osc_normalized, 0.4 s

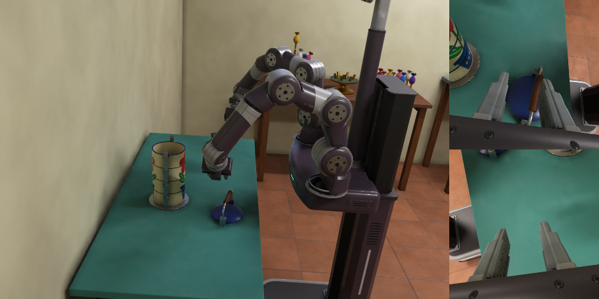R 374 -334 153, 14 67 -73, 99 -17 4, 42. L 407 71 178, -4 -70 -71, -100 6 -1, 42. Base. Camera 366 1375 877, 2 -91 -42, -100 -4 5

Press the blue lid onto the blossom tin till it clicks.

[0.000, 0.002, 0.001, 0.000, 0.000, 0.000, 0.10, -0.173, 0.072, -0.265, -0.009, 0.000, -0.161, 0.10, 0.000, 0.000, 0.000]
